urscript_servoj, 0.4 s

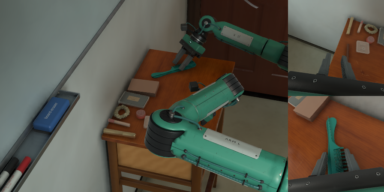R joints 23 57 -4 73 -91 76 -58, 629 -587 20, 48 47 -75, 70 -72 0, 42. L joints 98 -4 -102 108 -122 100 124, 502 -111 129, 67 14 -73, 21 -98 0, 26. Torso joints 537. Camera 243 1050 1191, 25 -74 -62, -95 -30 -2
servoj([0.3963, 0.9996, -0.0686, 1.2698, -1.5830, 1.3343, -1.0150]) # right
rq_move(157) # right
servoj([1.7112, -0.0640, -1.7808, 1.8829, -2.1313, 1.7454, 2.1625]) # left
rq_move(195) # left
set_torso([0.537])

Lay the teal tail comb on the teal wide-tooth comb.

servoj([0.4205, 1.0752, -0.0439, 1.3253, -1.5370, 1.3930, -0.9539]) # right
rq_move(71) # right
